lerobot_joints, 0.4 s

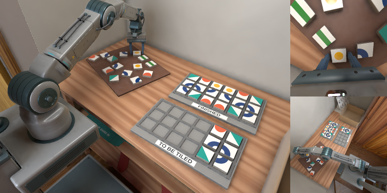R joints -10 65 11 50 -11 66 -22, 729 171 848, -1 -1 -100, -66 75 0, 60. Torso joints 506. Base. Camera -75 -561 1456, 57 47 -67, 64 -77 0
{"j1.pos": -10.0, "j2.pos": 65.1, "j3.pos": 11.0, "j4.pos": 50.3, "j5.pos": -11.5, "j6.pos": 66.1, "j7.pos": -21.8, "grip.pos": 55, "t1.pos": 506.3, "forward.pos": 0.0, "left.pos": 0.0, "turn_left.pos": 0.0}

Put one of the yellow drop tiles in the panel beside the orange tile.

{"j1.pos": -10.0, "j2.pos": 64.6, "j3.pos": 10.9, "j4.pos": 51.4, "j5.pos": -11.4, "j6.pos": 65.1, "j7.pos": -21.4, "grip.pos": 6, "t1.pos": 506.3, "forward.pos": 0.0, "left.pos": 0.0, "turn_left.pos": 0.0}
